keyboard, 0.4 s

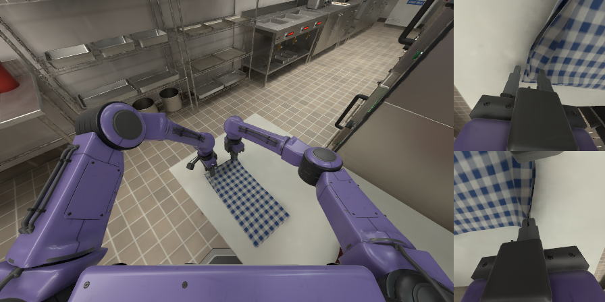R 37 635 458, 3 100 -4, -59 5 81, 2. L -86 667 391, 5 100 -7, 58 -8 -81, 37. Base. Head 0 52. Camera 687, 0 79 62, 100 0 0

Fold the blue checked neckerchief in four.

R> a1 r3 s1 z2 L> a1 w3
